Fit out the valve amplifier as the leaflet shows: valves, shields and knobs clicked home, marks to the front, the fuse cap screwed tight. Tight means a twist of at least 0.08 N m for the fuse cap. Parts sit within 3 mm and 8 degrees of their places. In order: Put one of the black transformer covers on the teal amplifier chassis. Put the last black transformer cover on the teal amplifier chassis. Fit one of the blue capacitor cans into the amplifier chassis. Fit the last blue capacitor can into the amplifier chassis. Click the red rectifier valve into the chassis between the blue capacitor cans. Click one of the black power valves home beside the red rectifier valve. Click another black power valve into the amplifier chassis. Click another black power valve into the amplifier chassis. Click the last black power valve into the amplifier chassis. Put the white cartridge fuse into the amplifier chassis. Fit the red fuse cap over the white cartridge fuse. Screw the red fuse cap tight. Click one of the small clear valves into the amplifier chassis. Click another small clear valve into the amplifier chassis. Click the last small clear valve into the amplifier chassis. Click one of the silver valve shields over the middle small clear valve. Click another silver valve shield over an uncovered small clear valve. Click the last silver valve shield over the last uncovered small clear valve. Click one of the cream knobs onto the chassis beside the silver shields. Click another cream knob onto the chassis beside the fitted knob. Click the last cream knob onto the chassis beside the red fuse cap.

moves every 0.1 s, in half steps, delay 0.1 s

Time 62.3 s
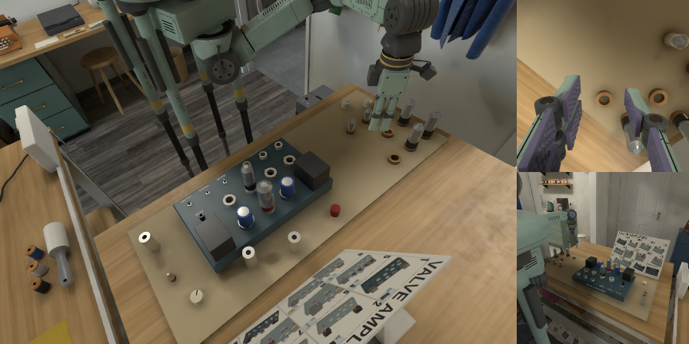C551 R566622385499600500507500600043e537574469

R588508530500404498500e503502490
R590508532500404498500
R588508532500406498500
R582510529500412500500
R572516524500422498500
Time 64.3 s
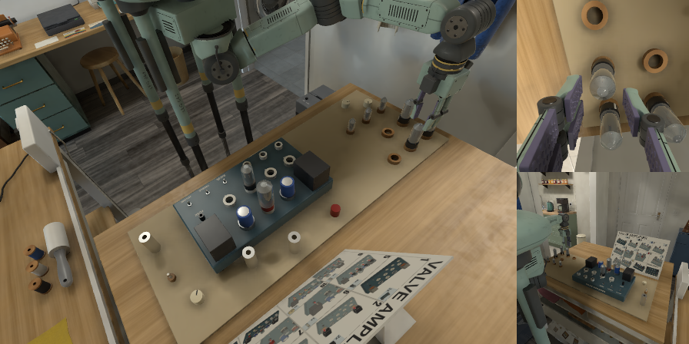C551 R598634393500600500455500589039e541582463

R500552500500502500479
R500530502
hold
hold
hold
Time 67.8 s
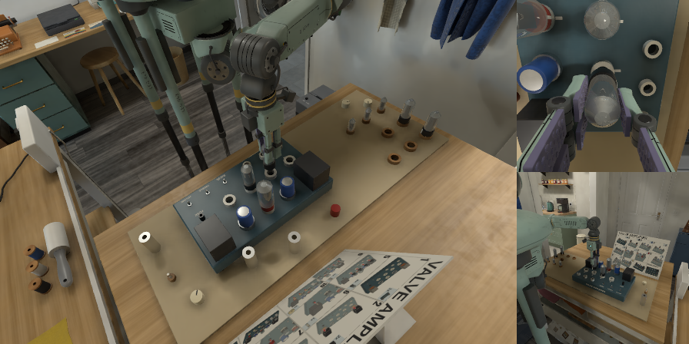C551 R493625365500600500440500580028e537570443

R500522500
R500520500
R500516500
R500510500
R500508500
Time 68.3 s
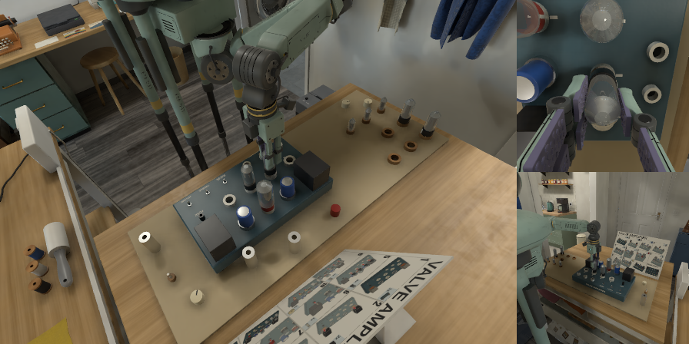C551 R493630365500600500440500580028e537571443

hold
hold
R500514500
R500520500
R500524500
R500526500
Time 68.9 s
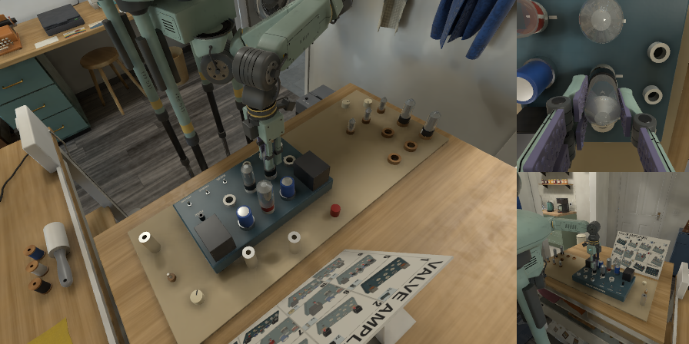C551 R493631365500600500440501580028e538572443

R500522500
R500518500
R500508500
R500500500
R500498500
hold
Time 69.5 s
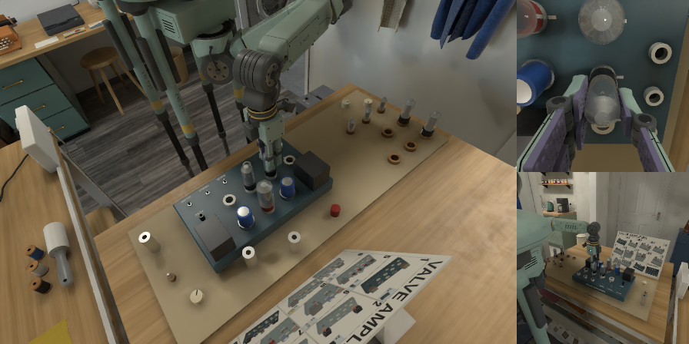C551 R493632365500600500440500580028e538572443

hold
R500498500500500500511
hold
R500498500
hold
R500484500e500502498
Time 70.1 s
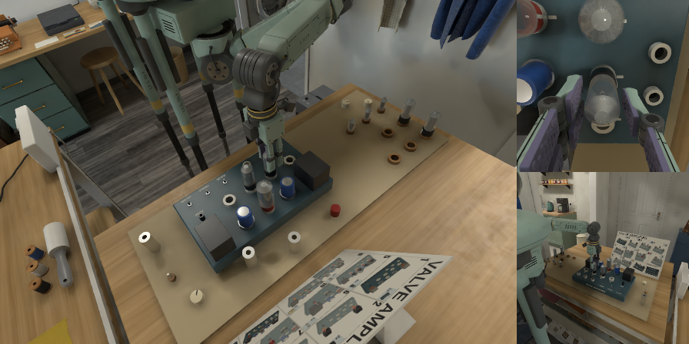C551 R493631365500600500440500580039e538571443

R500454500
R502430502500504500500
R510422505500510500500
R525438512502530500500
R548466526502556500500e520536526
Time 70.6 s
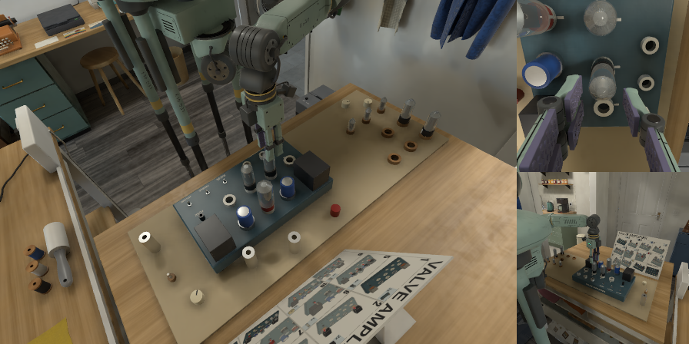C551 R493619365500600500443501582039e536568444

R567492538500580500500
R579506543500594500500
R581510543500598500503e519550556
R582510545502600498500e502514570
R584510547502602498500e494500574
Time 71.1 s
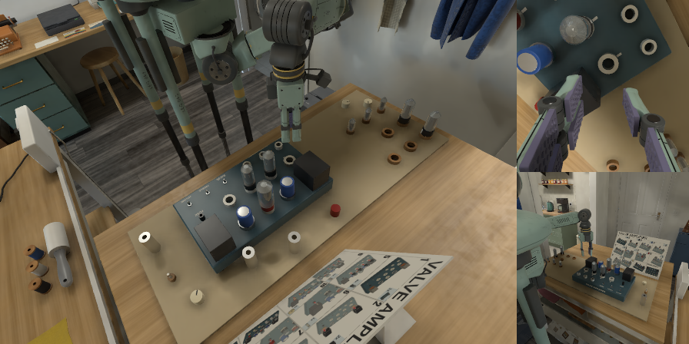C551 R509616374499600499506501600040e542581454

R582510547500602498500e492502570
R581510543500600500500e490502565
R581508543500600498500e489502559
R580508545500600498500e487502553
R580510545500600498500e486500551
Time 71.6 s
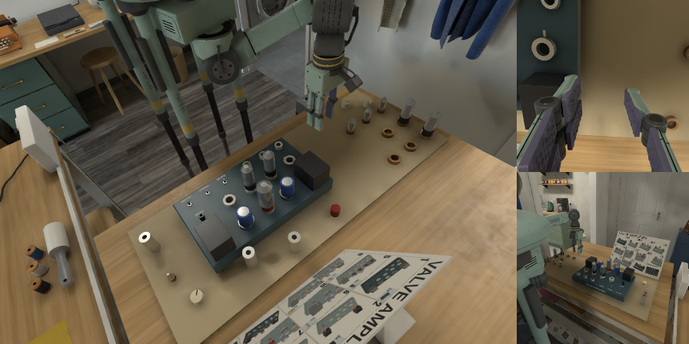C551 R531618385500600500582500558042e540582472

R582510545500600500500e486500545
R582508545500602500500e491508537
R581508543500600498500e489502533
R581510543500600498500e489504529
R580508545500600498503e492506523
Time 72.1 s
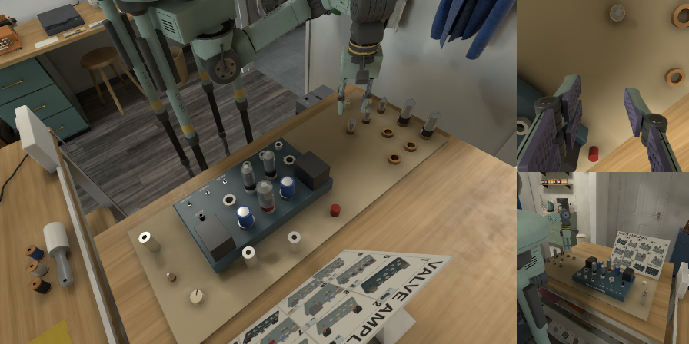C551 R551620397499600500596500473042e537583483

R578508545500600500500e490498521
R580508545500602498500e495504516
R580510545500602498500e495500512
R580510545500600498500e499504506
R581508543500598498500e504510500
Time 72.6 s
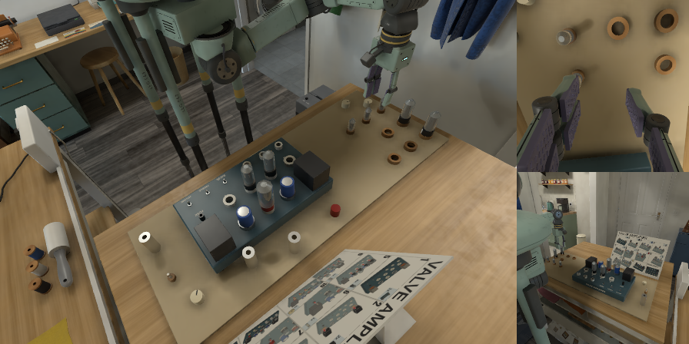C551 R572623409500600500540500408045e535584488

R579510543500598498500e506512497
R575512541500594500500e506514495
R561518533500578498500
R542530522500554498500
R523532510500530498500
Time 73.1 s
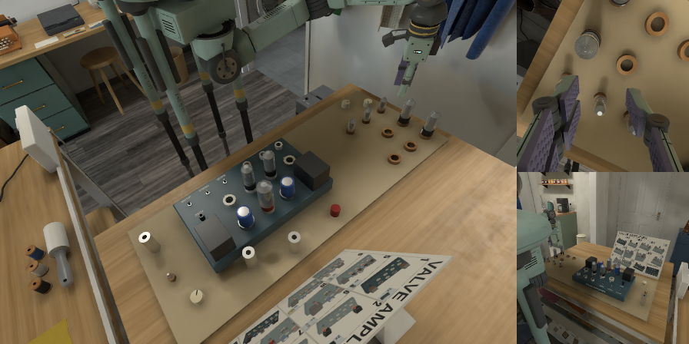C551 R591625419499600500462499408045e536587487

R510518503500512498500
hold
hold
hold
hold
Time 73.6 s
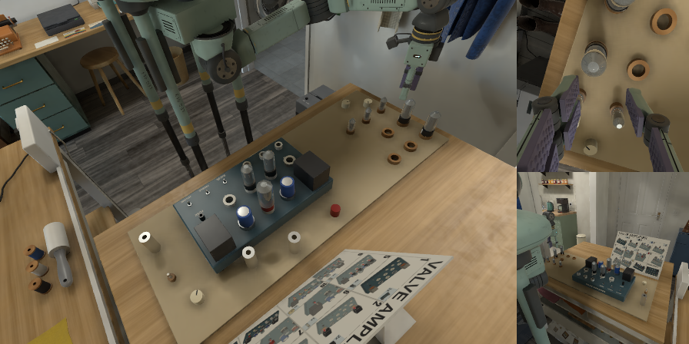C551 R594629421500600500449500414045e537590488

R522510498500500500495
R541524495
R535546493
R516560495
R504562498
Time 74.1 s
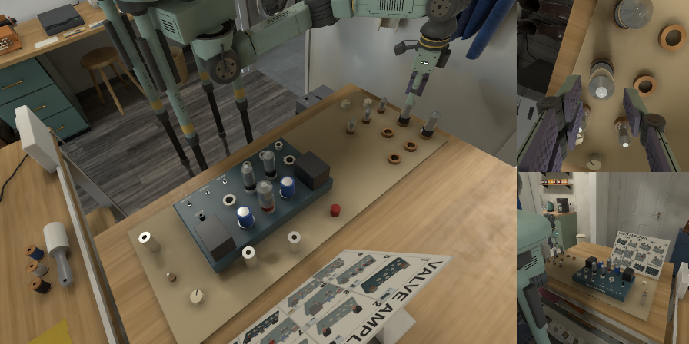C551 R600636420500600500449500414040e539592484

R502552500
R500530500
hold
hold
R500500500500500500478
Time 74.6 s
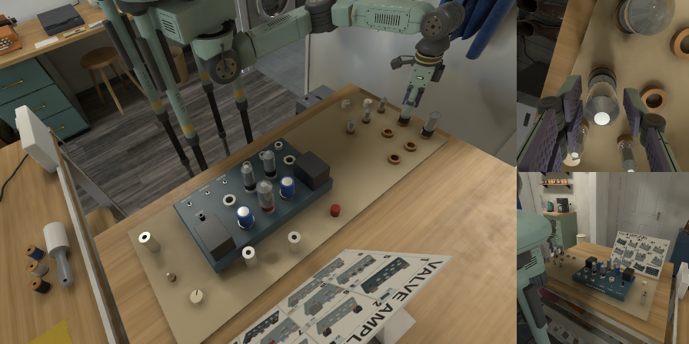C551 R600644420500600500449500414040e540597485

hold
R500500500
hold
hold
hold
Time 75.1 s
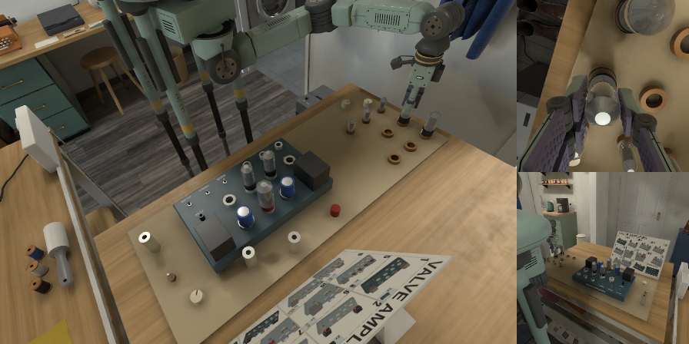C551 R601644420500600500449500414029e540597485

hold
hold
R500470500
R496442498500502500500
R475430488500506500500
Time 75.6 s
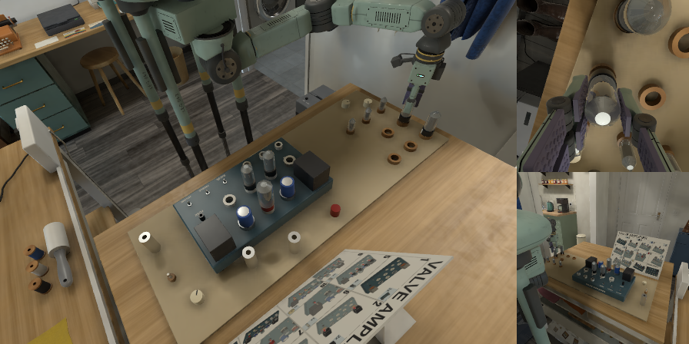C551 R601641420500600500449500414028e540597485

R446446473502510500500
R413460458502516500500
R390472446500520502500
R378480443500522502500
R373482439500522502500
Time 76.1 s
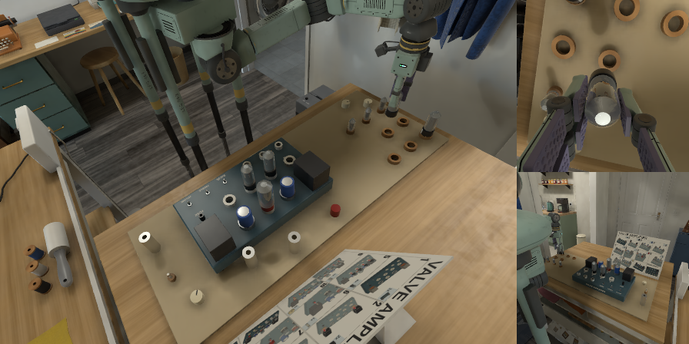C551 R582629411501600500439501421028e537590486

R375482439500524502500
R375480439500524502500
R375480441500524504500
R375480441500522504500
R375482439500522502500
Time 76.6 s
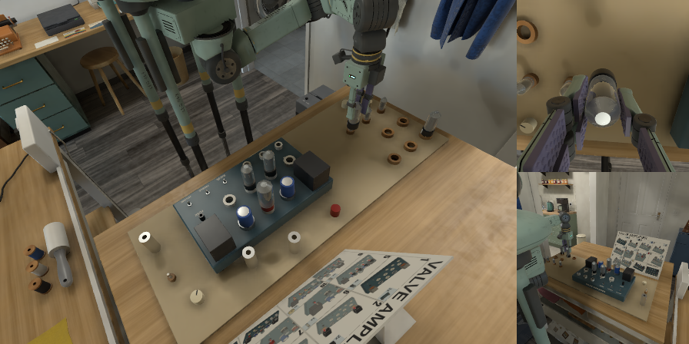C551 R550624396501600500424501435028e538586483

R375482439500524502500
R377480439500524502500e508470434
R377482439500522502500e504466426
R384486444500520502500e503470424
R404494454500518502500e502480432
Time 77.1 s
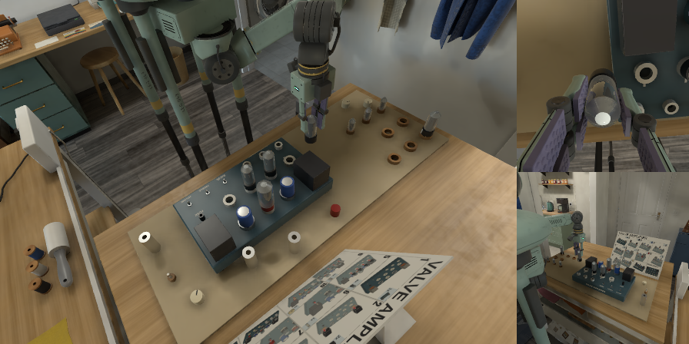C551 R518620380501600501413501451028e539578468

R434512468498514504500e502496454
R464528481
R489524493500502502500
R496510498
hold
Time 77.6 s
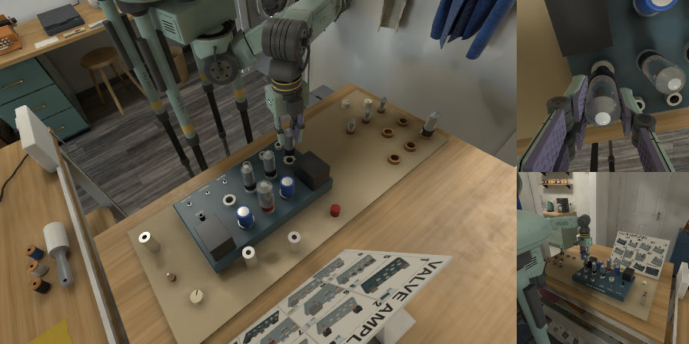C551 R506623375500600500409500458028e540577457

R500500500
R502502500
R500514500
R500526500500502500500
R500528498
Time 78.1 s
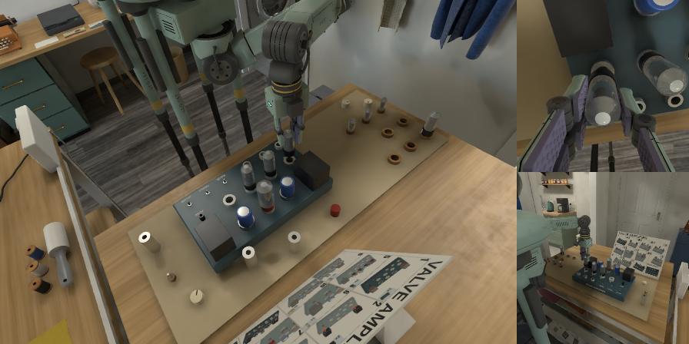C551 R506625375500600500409500458028e540577457

R500524498
R500518500
R500518502
hold
R500508500500500500500
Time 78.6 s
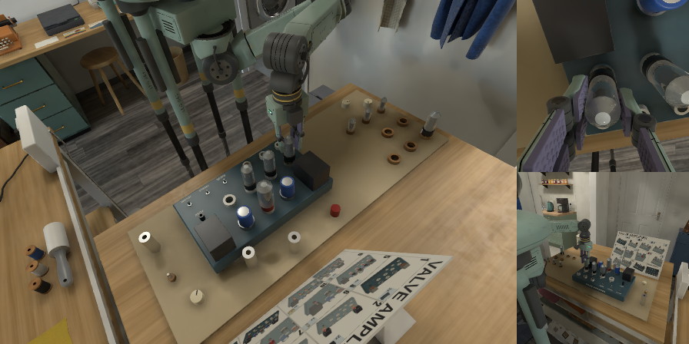C551 R506630375500600500409500459028e541580457

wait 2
R500514500
R500520500
R500524500
R500526500
R500522500
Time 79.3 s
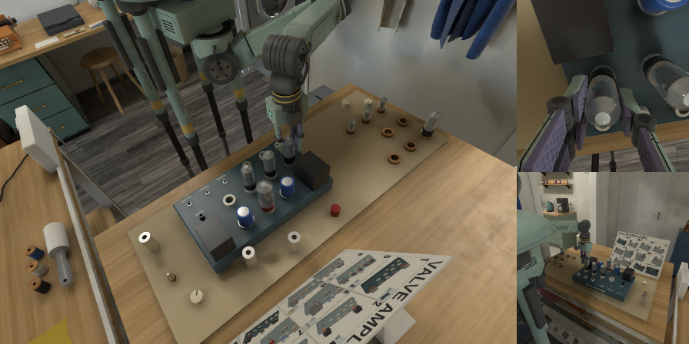C551 R506631375501600500409500459028e542581457

R500518500
R500508500
R500500500
R500496500
hold
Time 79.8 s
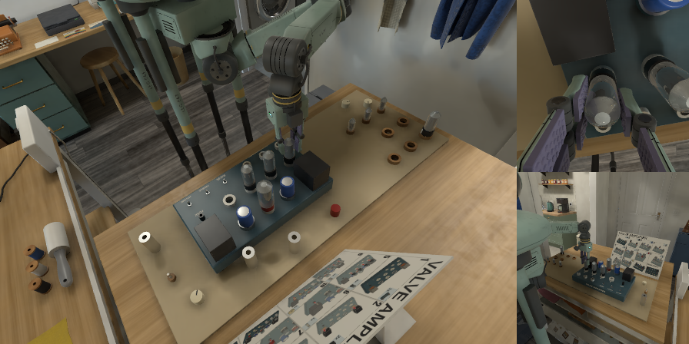C551 R506632375500600500409500459028e542581457

hold
R500500500
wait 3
R500500500500500500511
hold
hold
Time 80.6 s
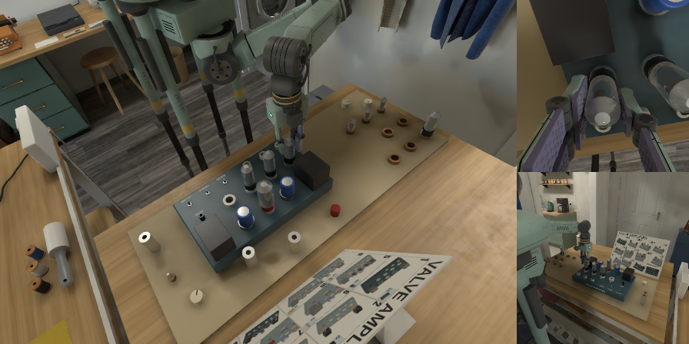C551 R506632375500600500409500459032e542581457

hold
R500490500
R500462500
R502436500
R504424502
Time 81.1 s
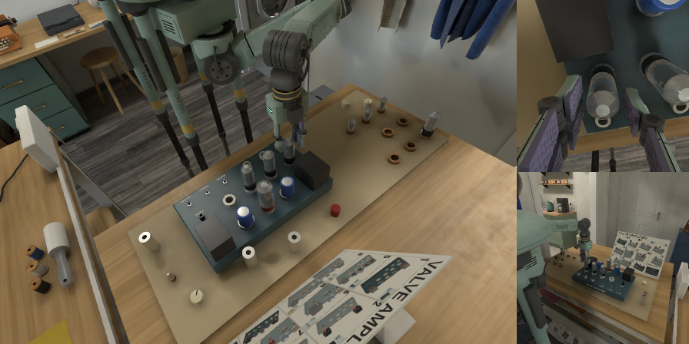C551 R506627375500600500409500459039e541580457

R520432506500494500500
R549460514500484500500
R582486523500476500500
R608504531502468500500e497510556
R623512537502464500503e495512558
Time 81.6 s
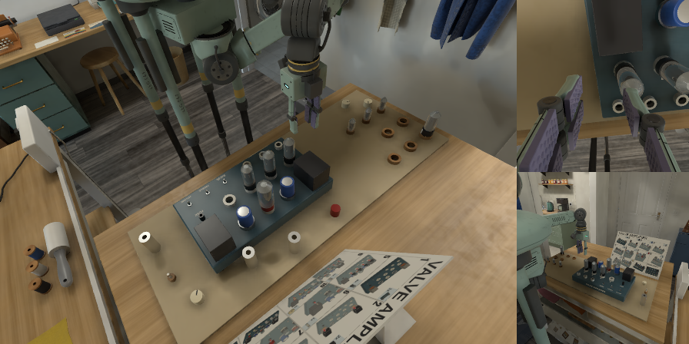C551 R518615378500600500414500448039e539576462

R627514537500462500500
R625514537500462500500
R627514539500462498500
R625514539500462498500
R627516537500462498500
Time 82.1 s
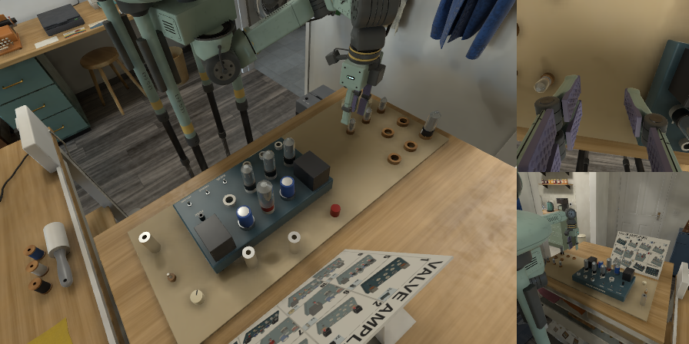C551 R550619388499600500436499423042e539580474

R629516537500462498500
R627516537500462498503
R627514537500462496500
R627514535500462496500
R625514535500464498500
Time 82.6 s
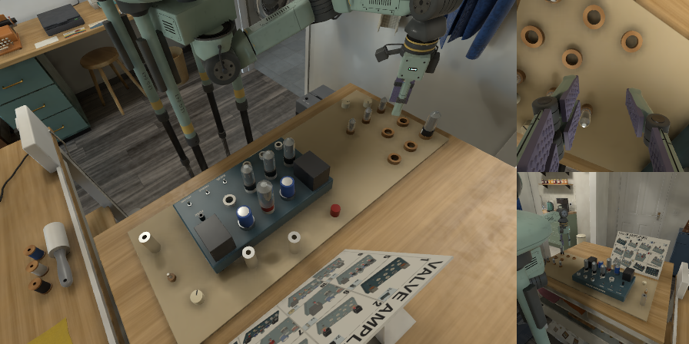C551 R583622397499600500465500406045e540584474

R616516532500466498500
R598522529500470496500
R563530515500482496500
R534532507500490496500
R512520501
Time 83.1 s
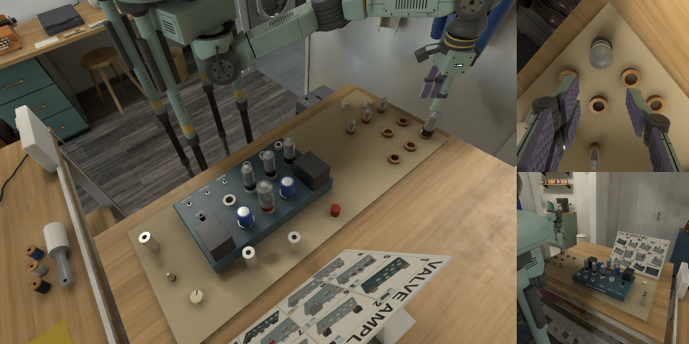C551 R606628404499600500489500401045e543587465

hold
hold
R500500498500500500500
R500500498
hold
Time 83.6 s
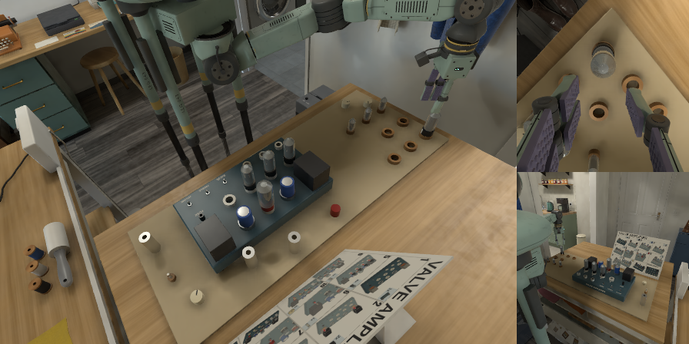C551 R607629405500600500490500401045e543588465

hold
R516516497
R530534497500500500496
R530552497
R520556498500500500495
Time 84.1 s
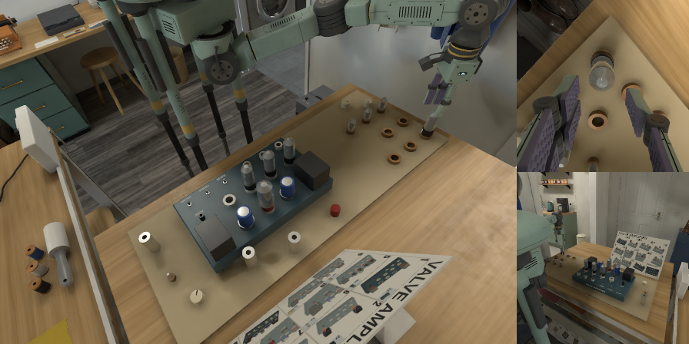C551 R611634404500600500490500401043e544590463

R508552499
R502546500
R500528502
hold
hold
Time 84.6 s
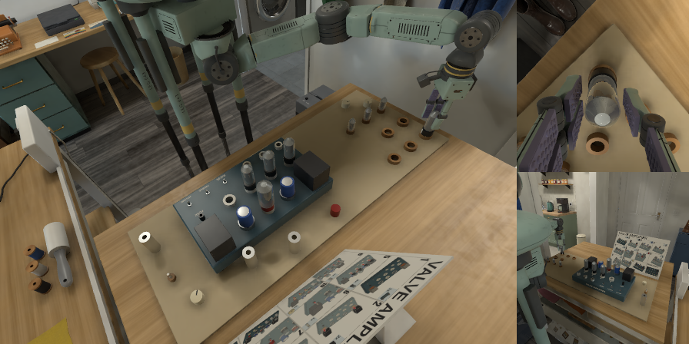C551 R613645404500600500490500401040e545596462

R500500500500500500479
R500500500
hold
hold
hold
hold
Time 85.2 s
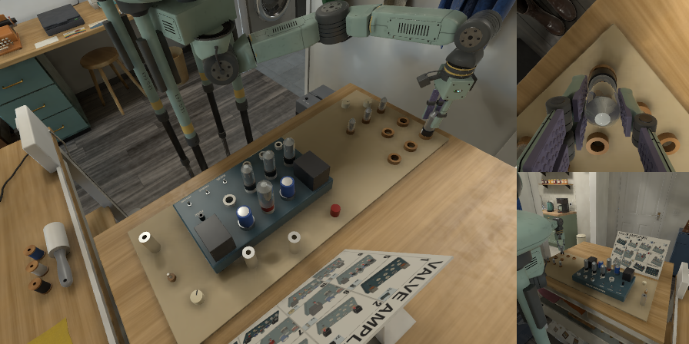C551 R613645404500600500490500401029e545596463

hold
hold
R500472500
R494444497
R473428488500504498500
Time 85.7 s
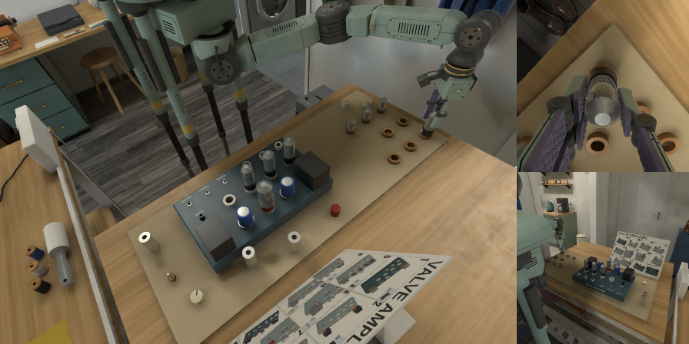C551 R613644404500600500490500401028e545595462

R446438477500510500500
R415448465500516500500
R391460457500518502500
R378466451500520502500
R376468451502520502500e489472515
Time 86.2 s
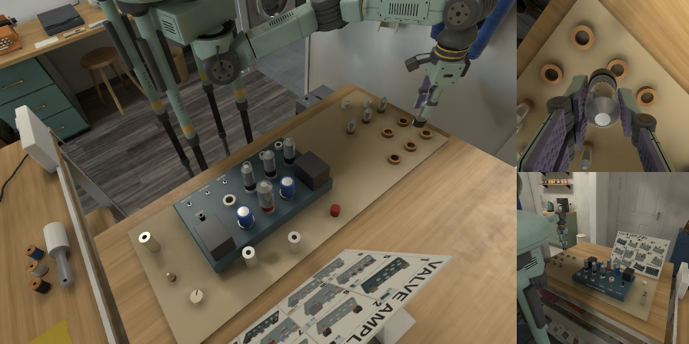C551 R597628397501600500480500402028e542587467

R378468449502522502500e490472505
R376466449500522502500e492474495
R374466449500522504500e495478488
R378468449500520504500e496478480
R374466447500522502500e495474469
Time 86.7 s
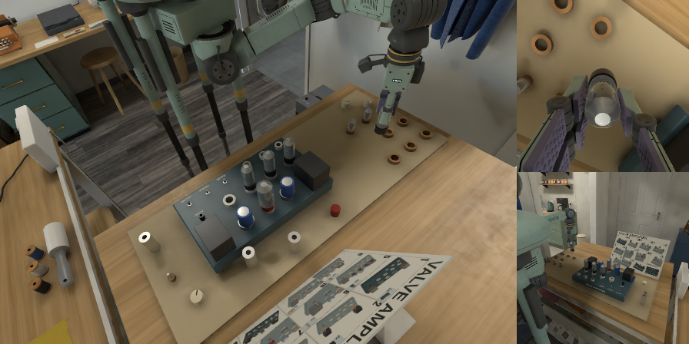C551 R565620385501600500462501407028e540580469

R378468449500520502500e495474463
R376466449500522502500e494472455
R376466447500522502500
R376466447500522502500
R378466449500520502500
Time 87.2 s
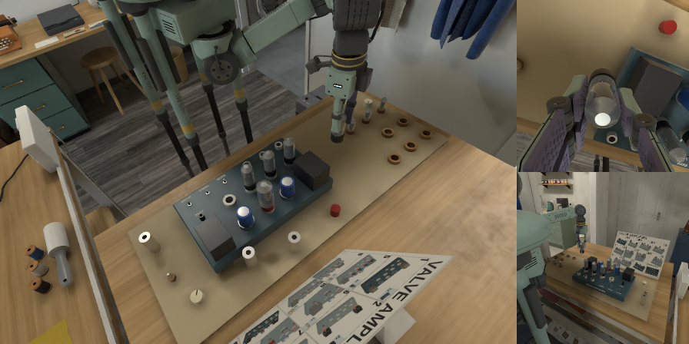C551 R533611371501600500445501416028e538573459

R376468449500520502500
R374468449500522502500e489492413
R376476449500522502500e488500407
R374486447498522502500
R372492447500520502500e470492401
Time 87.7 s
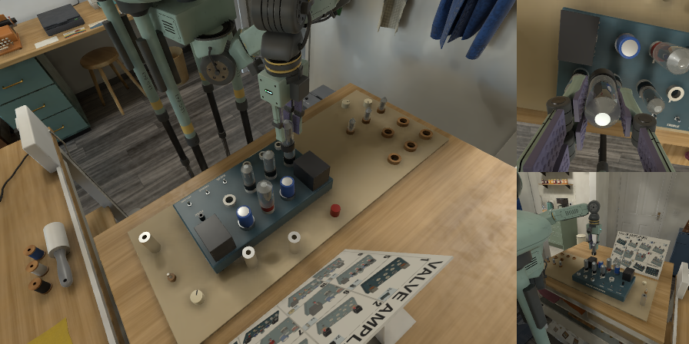C551 R502603359501600500431501428028e535568438

R374498449500520502500e469510393
R390518454500518502500e470518401
R409542462498516500500e476518426
R434570472498512500500e486522449
R452590480498510502500e497532464
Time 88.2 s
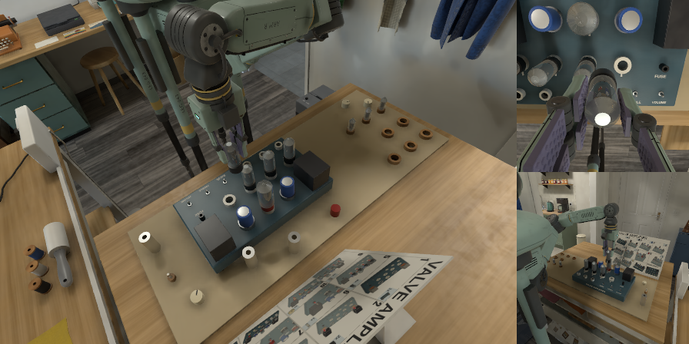C551 R473606347501600501420501440028e527569414

R475584490
R488562495
R496532500
R500510500500500500500
hold
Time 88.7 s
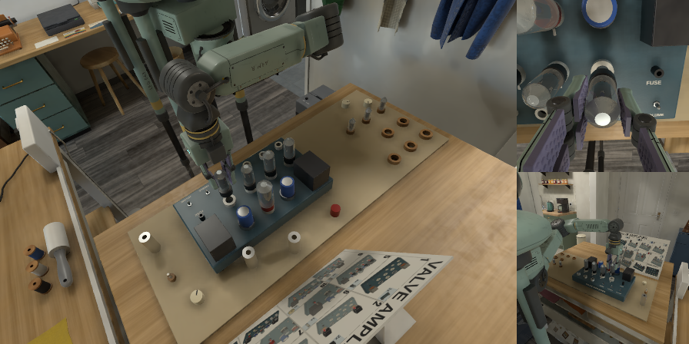C551 R465624344500600500417500444028e527576409

hold
R500514500
R500526500500502500500
R502530500
R502522500
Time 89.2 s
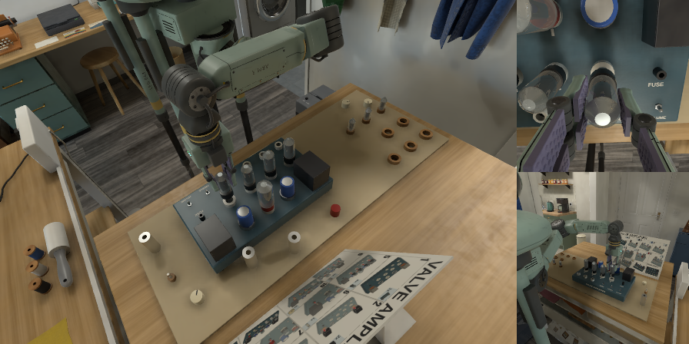C551 R466626344500600500417500444028e528577408

R500520500
R500516500
R500510500
R500508500
hold
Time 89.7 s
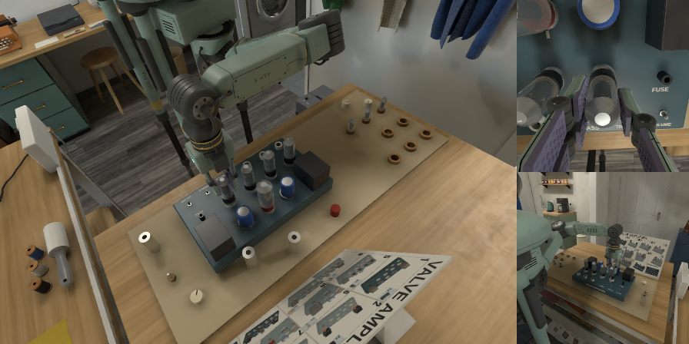C551 R466630344500600500417500445028e529579408

hold
R500512500
R500520500
R500524500
R500526500
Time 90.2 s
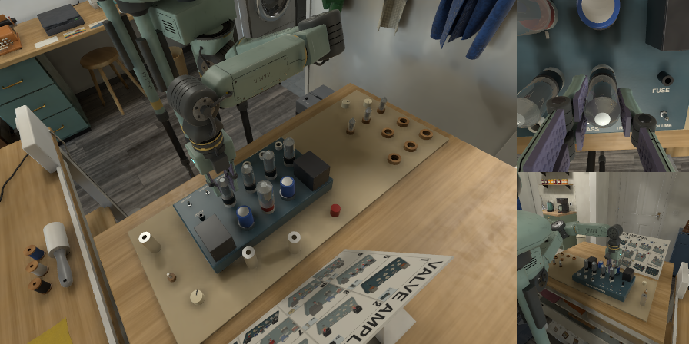C551 R466631344500600499417500445028e529579408

R500524500
R500518500
R500508500
R500498500
R500496500
hold
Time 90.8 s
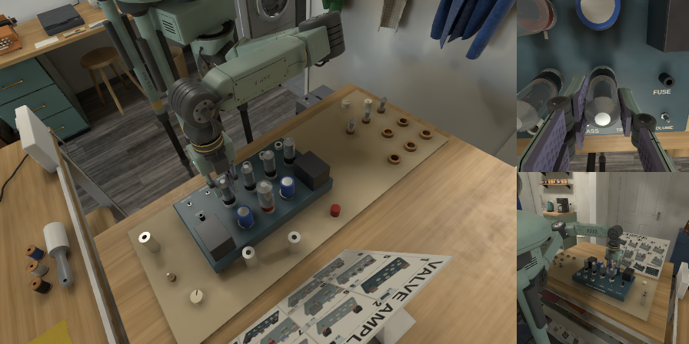C551 R466632344500600500417500445028e529579408

hold
R500500500
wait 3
R500500500500500500511
hold
hold
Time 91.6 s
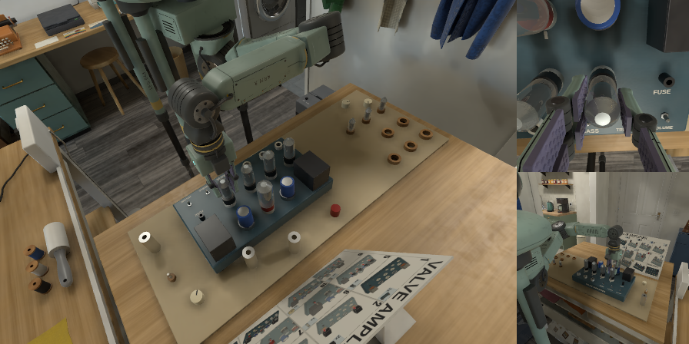C551 R466632344500600500417500445032e529579408

hold
R500488500
R500462500
R500436500
R498422498
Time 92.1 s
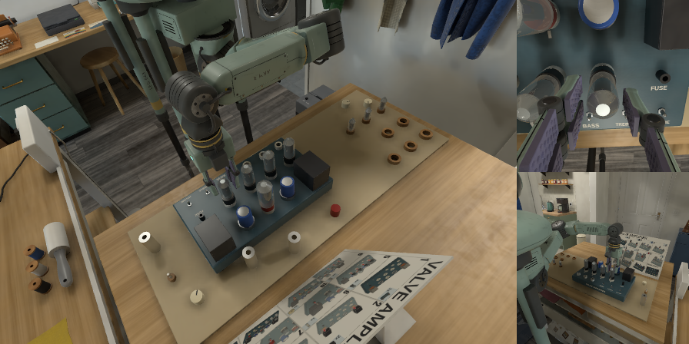C551 R466627344500600500417500445039e528578408

R489432487500500500497
R473462468
R453498444502500500495
R435526420
R424542407500500500496
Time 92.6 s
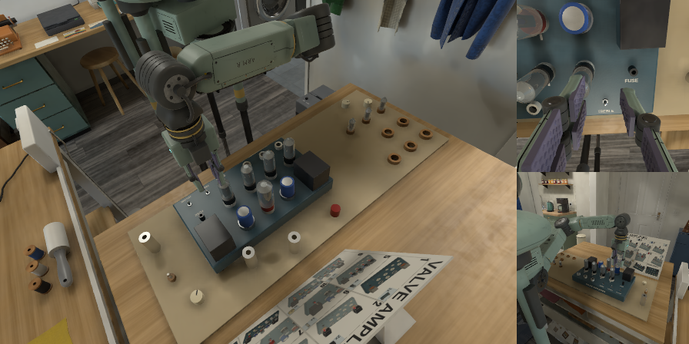C551 R459616336500600501417500445034e521573402

R418548403
R420554403498500500496
R426564407
R429576414496500500497
R440578429
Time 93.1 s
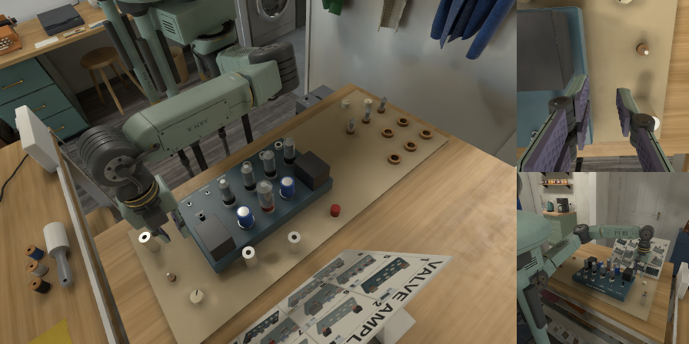C551 R439630312500600502417501445025e501580380

R451578442
R471566463
R488550481
R499524494
hold
